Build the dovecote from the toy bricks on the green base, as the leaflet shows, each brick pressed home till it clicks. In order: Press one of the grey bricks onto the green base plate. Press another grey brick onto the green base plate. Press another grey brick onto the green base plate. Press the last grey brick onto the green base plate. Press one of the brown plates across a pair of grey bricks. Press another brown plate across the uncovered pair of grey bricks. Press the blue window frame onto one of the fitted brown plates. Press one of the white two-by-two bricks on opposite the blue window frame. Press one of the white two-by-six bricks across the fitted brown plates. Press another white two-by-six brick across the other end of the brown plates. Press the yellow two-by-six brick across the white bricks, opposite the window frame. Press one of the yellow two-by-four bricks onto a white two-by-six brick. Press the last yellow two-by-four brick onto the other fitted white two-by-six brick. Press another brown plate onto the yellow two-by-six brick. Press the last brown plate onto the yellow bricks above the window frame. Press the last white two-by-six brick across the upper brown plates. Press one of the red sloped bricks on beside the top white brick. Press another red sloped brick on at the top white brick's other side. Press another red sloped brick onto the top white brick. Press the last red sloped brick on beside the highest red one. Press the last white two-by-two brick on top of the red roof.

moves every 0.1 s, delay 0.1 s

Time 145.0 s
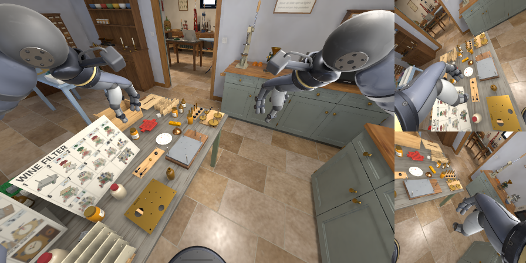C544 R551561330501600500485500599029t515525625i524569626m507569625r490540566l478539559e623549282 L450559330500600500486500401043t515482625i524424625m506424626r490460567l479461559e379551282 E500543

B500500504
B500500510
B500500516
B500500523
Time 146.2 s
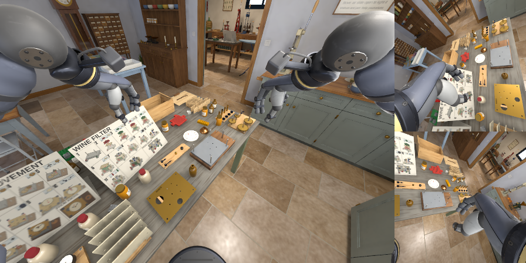C544 R551561331501600500485500599029t515525625i524569626m507569625r490540566l478539559e622549282 L449559329500600500486500401043t515482625i524424625m506424626r490460567l479461559e379551283 E500543

R499499499 B500500566
B500500569
B500500572
L499500500 B500500575
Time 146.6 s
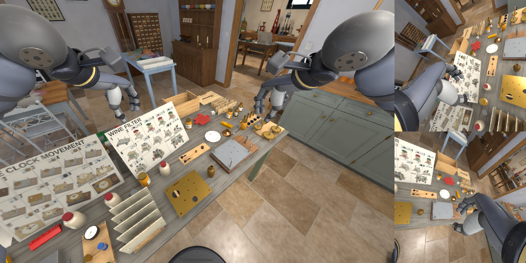C544 R551561331501600500485500599029t515525625i524569626m507569625r490540566l478539559e624549279 L449559329500600500486500401043t515482625i524424625m506424626r490460567l479461559e381551286 E500543

B500500579
B500500581
R499500500 B500500583
B500500584
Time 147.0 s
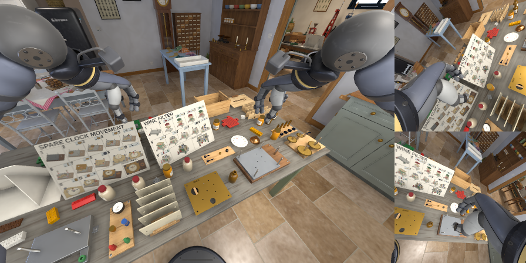C544 R551561331501600500485500599029t515525625i524569626m507569625r490540566l478539559e622549282 L449559330500600500486500401043t515482625i524424625m506424626r490460567l479461559e379551282 E500543

B501500586
B501500587
B500500588
B500500588
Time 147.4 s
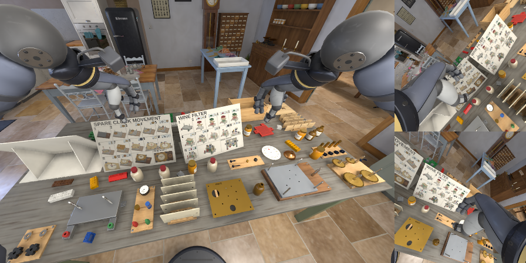C544 R551561331501600500485500599029t515525625i524569626m507569625r490540566l478539559e622549282 L449559329500600500486500401043t515482625i524424625m506424626r490460567l479461559e379551282 E500543

B500500588
B500500587
L500499499 B500500586
B500500585
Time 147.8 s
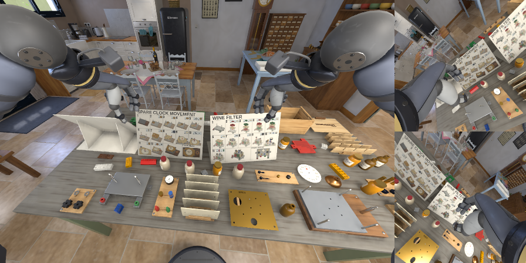C544 R551561331501600500485500599029t515525625i524569626m507569625r490540566l478539559e625549279 L449559330501600500486500401043t515482625i524424625m506424626r490460567l479461559e381551286 E500543

B500500584
B500500582
B500500579
B500500576
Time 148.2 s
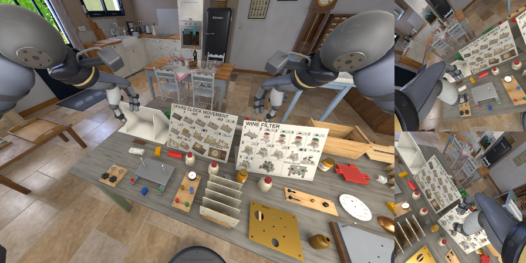C544 R551561331501600500485500599029t515525625i524569626m507569625r490540566l478539559e624549279 L449559329500600500486500401043t515482625i524424625m506424626r490460567l479461559e381551286 E500543

B501500573
B501500570
B500500567
B500500563
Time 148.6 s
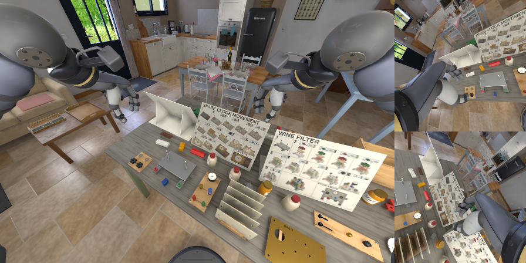C544 R551561331501600500485500599029t515525625i524569626m507569625r490540566l478539559e622549282 L449559329500600500486500401043t515482625i524424625m506424626r490460567l479461559e379551282 E500543

L501500499 B500500559
R501499498 B500500554
L501500500 B500500549
B500500545
